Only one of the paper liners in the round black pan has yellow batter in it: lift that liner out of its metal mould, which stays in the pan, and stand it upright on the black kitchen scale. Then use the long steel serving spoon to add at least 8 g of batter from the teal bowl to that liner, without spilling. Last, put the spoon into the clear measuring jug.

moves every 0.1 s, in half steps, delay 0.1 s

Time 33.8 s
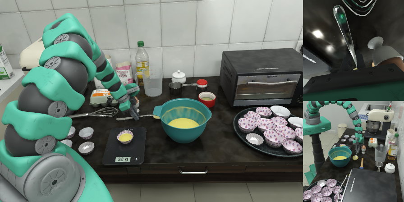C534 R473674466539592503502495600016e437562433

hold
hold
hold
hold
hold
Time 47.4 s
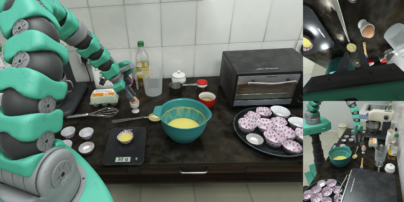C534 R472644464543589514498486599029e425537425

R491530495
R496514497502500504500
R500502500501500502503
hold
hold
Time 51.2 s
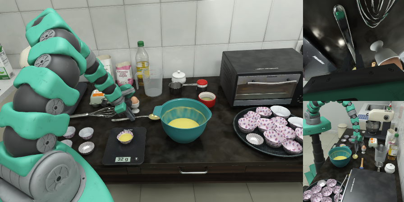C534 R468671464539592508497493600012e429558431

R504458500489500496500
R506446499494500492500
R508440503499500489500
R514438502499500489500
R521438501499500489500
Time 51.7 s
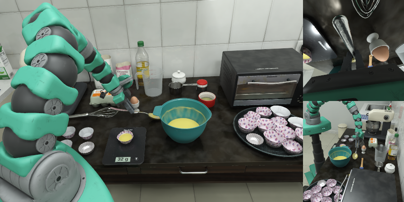C534 R469659464544590502497500600012e426551430

R527440500499500489500
R530442501499500489500
R531442500500500491500
R530446501500500491500e498470496
R524458499500500491497
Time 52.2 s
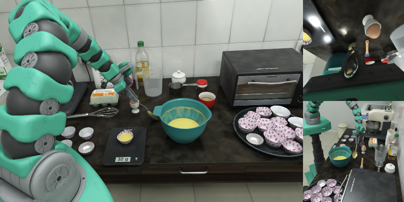C534 R475643464552585502496500600010e423542426

R518472500
R513484498499500498497
R506494499499500498500
hold
R502500499
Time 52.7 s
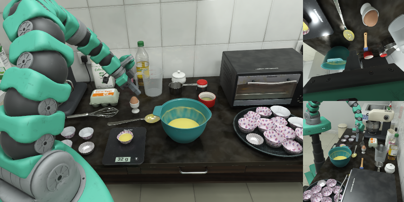C534 R479636464556583502496500600000e423538425

R502502499500500500507
R495512498501500502500
R487526495500498504513
R478544491498498505500
R470560488499498507511
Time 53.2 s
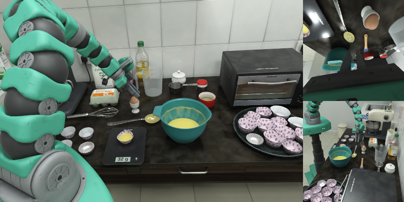C534 R477639464555584503495500600015e422540426

R465564488501498506500
R468556489501498506504
R478540491501498506500
R488526493500498504500
hold
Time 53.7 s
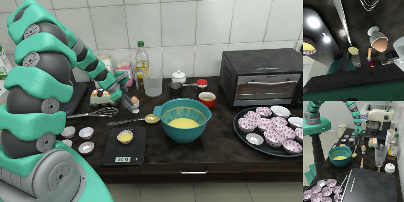C534 R469654461551586503494500600030e419549427

hold
hold
hold
hold
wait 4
R500514500507500501500
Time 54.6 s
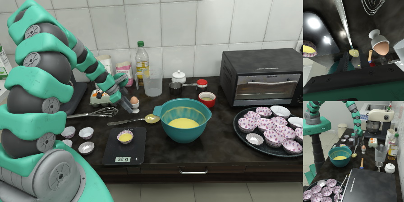C534 R468656460550587503493500600030e418550427

R499530498516498501497
R496544495526498503500e472540483
R497550493530498503500e467550478
R497544495523498502500e475552481
R499536498514498502495e486542485
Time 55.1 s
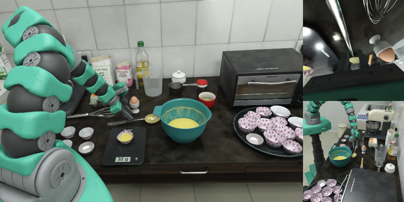C534 R467666459548585520492481598027e414558423

R503526501507498501500e497530493
R504522498e503526496
R502512499e502514499
Re500506500
R502500499500500500478
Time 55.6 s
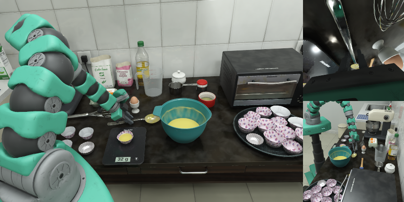C534 R466672459548584525491477597022e412566421

hold
hold
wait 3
R504488498
R504476498
R502466499493500499500
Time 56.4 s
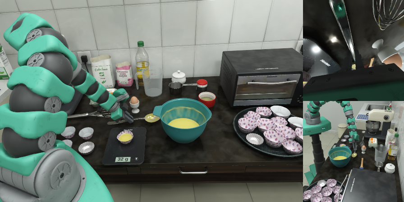C534 R467670459548584525491477597011e412564421

R501460502487500500500
R503454501479500497500e523444533
R502454499474500497500e526444534
R502462499477500498500e522462527
R505474496481502498500
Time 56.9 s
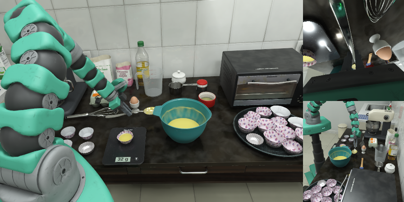C534 R466660459549587510491493599011e416552427

R504484500490500498500
hold
R503498501500500500500
hold
hold
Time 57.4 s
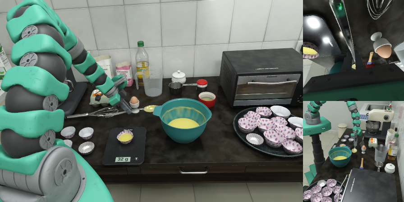C534 R466658459550587504491500600011e419548430

hold
R502482499499500503500
R501462502498500505500
R499434503496502506500
R499412503494502510500
R504396500493502512500
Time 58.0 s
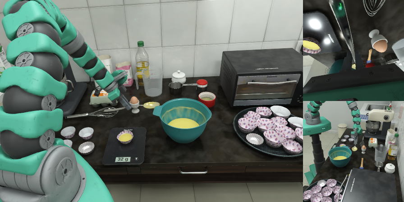C534 R466647459546589503492501600011e423534428

R513396494494502516500
R532410475495504522500
R553426459496506529500
R568448443495508531500
R573460436498508532500
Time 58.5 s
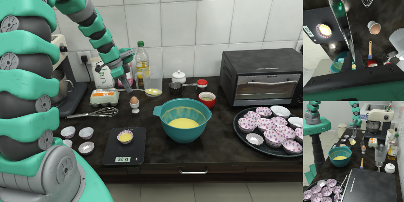C534 R472625454529596498494503600011e442514420

R577470434498508532500
R575474439498508532500
R567482454499506534500
R557490466500504536500e622518445
R547498477500502536500e605532460
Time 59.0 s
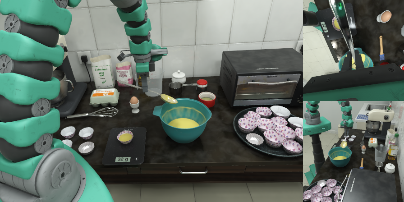C534 R492616438494600497500503600011e488508398

R538506486501502533500e585544474
R534512497501500533500
R530520497501500535500
R529528499501500535500
R526534499501500533500
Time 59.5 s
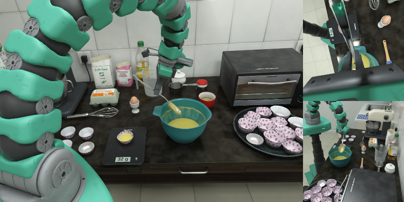C534 R501619435464593498500502600011e505520393

R520544499502500528500
R513552498501500520500
R506548499502500513500
R507540501501500506500
R508536498
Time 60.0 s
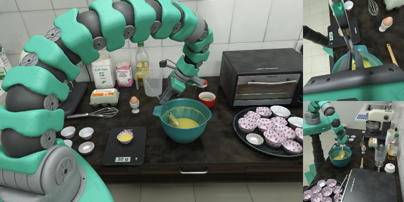C534 R505632435443582499499501600011e514541400

R508534498498500496500
R511528499500500491500
R513522500500500487500
R517516498500500482500
R520512499499500480500
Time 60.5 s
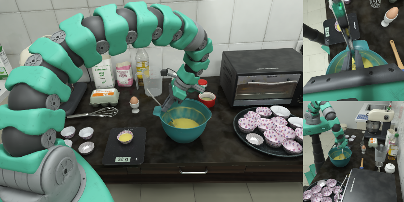C534 R507640435447585498499502600011e514544401

R520512499499500480500
R517514498499500480500
R519516498499500480500
R521514498499500480500
R521512501499500480500
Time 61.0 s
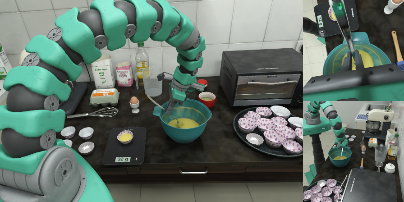C534 R511644434463593497499503600011e512540401

R517508498499500480500
R513498498501502479500
R502488499499500480500
R497484499498500479500
R498482501499500474500
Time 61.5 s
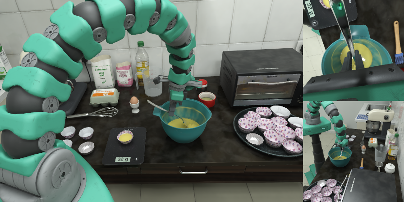C534 R514645434484599497500503600011e507533401

R496478500497500470500
R496478500498500468500
R495482498499500465500
R495482498499500465500
R494480501499500465500e396484542
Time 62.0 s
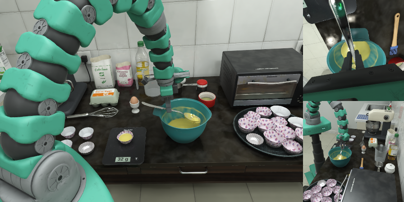C534 R512641434511599495501505600011e492524407

R488482499497500466500
R481478502498500468500
R476478501498500472500
R478482500498500479500
R486486503500500487500
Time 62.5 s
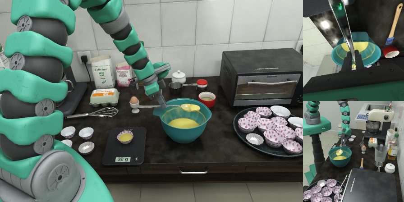C534 R507635434541591494503505600011e461522417

R495492503499500494500
hold
R503498501
hold
hold
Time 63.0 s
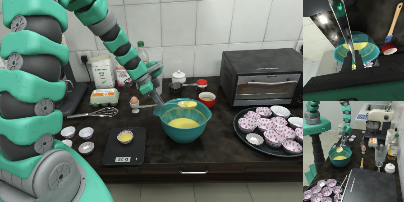C534 R505633435547588494503506600011e453523418

hold
hold
hold
hold
hold
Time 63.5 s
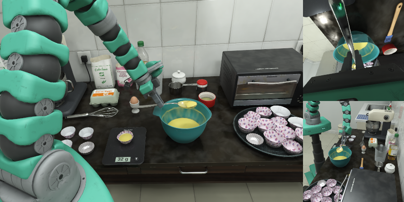C534 R505633435547588494503506600011e453523418

hold
hold
hold
R493498499
R479498499500502500500
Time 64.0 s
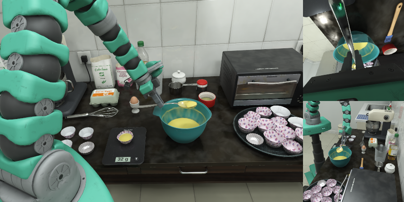C534 R505633435547588494503506600011e453523418

R459496498
R443496497500504500500
R427496496
R418498495500504500500
R411498495498506501500
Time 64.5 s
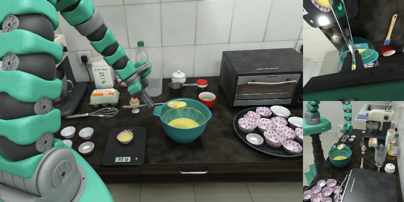C534 R489633434548588493505505600011e436522417

R411498495498506501500
R411500495498506501500
R410500493
R412504492499504503500e440498496
R413510491499506503500e444502498
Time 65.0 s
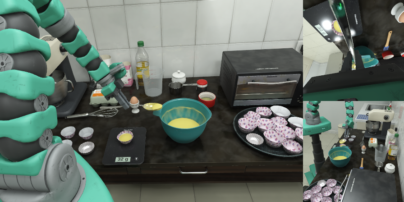C534 R466632433548587491509505599011e419522415

R417516489500506504500e441510498
R419520488500506504500
R421522485498506505500
R426524485499506507500
R441520489501506515500
